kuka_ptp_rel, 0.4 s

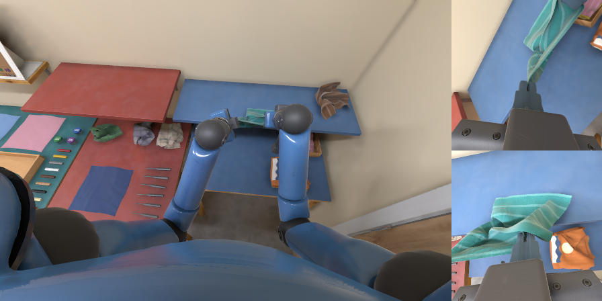R joints -14 15 127 -5 -103 7, 563 -113 1219, 63 7 -78, 8 -100 -3, 3. L joints -26 8 132 -11 -91 -51, 534 39 1227, 74 -16 -65, -65 -37 -66, 2. Torso joints 844. Base. Camera 98 8 1755, 51 6 -86, 11 -99 0

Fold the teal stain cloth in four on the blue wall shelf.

R: PTP_REL {A1 -11.48, A2 -7.23, A3 3.14, A4 -9.39, A5 3.26, A6 9.97}
R: GRIP(1.8)
L: PTP_REL {A1 4.44, A2 -8.62, A3 6.35, A4 0.24, A5 1.44, A6 -12.78}
L: GRIP(0.0)
